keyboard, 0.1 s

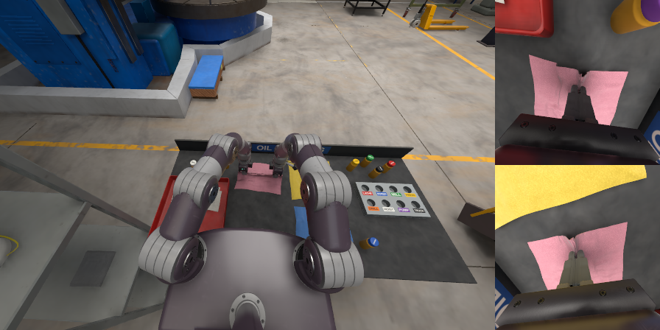R 165 835 504, 0 100 1, -14 1 -99, 3. L -18 836 526, 0 100 0, 15 0 99, 3. Base. Camera 879, 0 82 57, 100 0 0

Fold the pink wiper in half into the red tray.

R> r11 s2 x3 L> a1 r11 s2 x2
